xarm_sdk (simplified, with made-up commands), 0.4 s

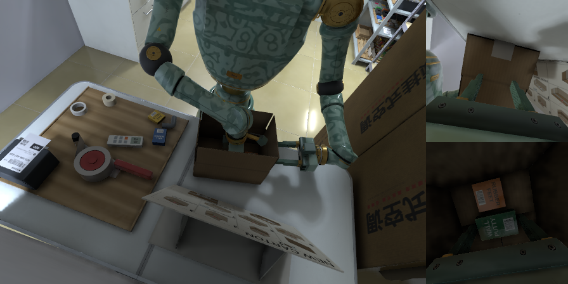R 399 96 25, -3 18 -98, 98 21 1, 91. L 373 229 92, 17 -96 -21, 99 17 -1, 60. Base. Camera 846 52 723, -57 -6 -82, -28 95 12
right.set_servo_cartesian([398.5, 96.0, 25.2, 179.7, -10.6, 102.2])
right.set_gripper_position(705)
left.set_servo_cartesian([372.9, 228.9, 91.6, -177.7, 78.1, 102.2])
left.set_gripper_position(462)
base.move(0.0, 0.0, 0.0)

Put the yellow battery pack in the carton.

right.set_servo_cartesian([398.7, 94.1, 64.5, 179.6, -10.6, 102.1])
left.set_servo_cartesian([372.9, 228.7, 91.7, -177.7, 78.1, 102.1])
